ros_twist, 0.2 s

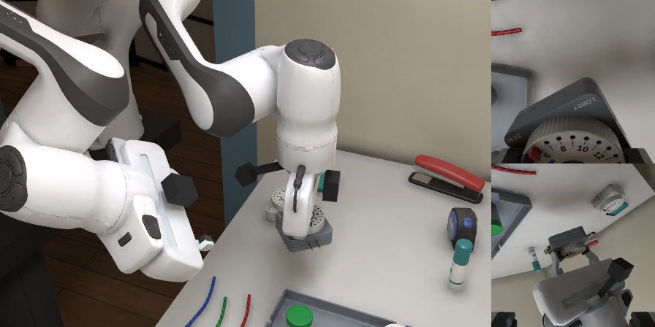R 650 -76 222, 25 76 -60, -74 55 38, 80. L 734 97 134, 0 0 -100, -33 94 0, 66. Camera 1074 -588 757, -45 69 -56, 85 53 -2

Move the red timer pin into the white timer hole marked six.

right_twist: {linear: {x: 0.050, y: 0.052, z: -0.110}, angular: {x: 0.57, y: -0.71, z: 0.32}}
right_gripper: {position: 0.080}
left_twist: {linear: {x: -0.028, y: -0.081, z: 0.059}, angular: {x: 0.00, y: -0.01, z: 0.92}}
left_gripper: {position: 0.056}
